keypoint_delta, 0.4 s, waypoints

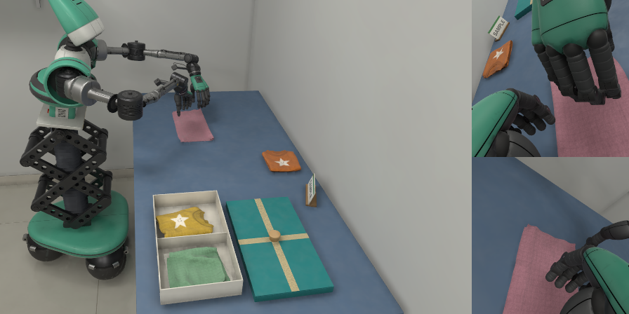R -212 884 1850, 0 100 -1, 6 1 100, 58, tips 15 10 124, 21 83 125, 4 83 126, -13 84 122, -28 86 109. L -139 886 1949, -2 100 0, -51 -1 86, 58, tips 15 -10 124, 21 -83 125, 4 -84 125, -12 -84 122, -28 -86 109. Base. Camera 990, 4 52 85, 100 -7 0

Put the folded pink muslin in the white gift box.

R505550538523501508478500495t500500500i500501500m500501500r500500500l500500500 L529551469521501510482499484t500500500i500499500m500500500r500500500l500499500 B500500500
